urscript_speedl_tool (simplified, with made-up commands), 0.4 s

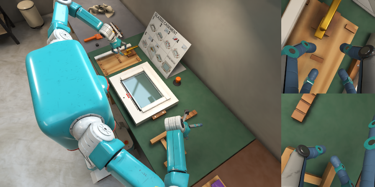R 244 848 290, 45 88 15, 28 2 -96, 16, tips 0 -14 123, 90 0 114, 0 15 123, -95 0 110. L -140 861 920, 36 92 17, 90 -39 22, 58, tips 0 36 123, 36 0 123, 0 -36 123, -36 0 123. Base. Camera 967, 0 85 53, 100 -1 0

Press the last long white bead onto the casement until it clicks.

right: speedl(in_tool([0.000, 0.000, 0.000, 0.00, 0.00, 0.00]), a=5)
right: rq_move(224)
right: set_thumb([0.000, 0.000, 0.000])
right: set_index([0.000, 0.000, 0.000])
right: set_middle([0.000, 0.000, 0.000])
right: set_ring([0.000, 0.000, 0.000])
left: speedl(in_tool([0.151, -0.109, 0.026, 0.35, -0.12, 0.54]), a=5)
left: rq_move(138)
left: set_thumb([0.000, 0.000, 0.000])
left: set_index([0.000, 0.000, 0.000])
left: set_middle([0.000, 0.000, 0.000])
left: set_ring([0.000, 0.000, 0.000])
set_base([0.000, 0.000, 0.000])
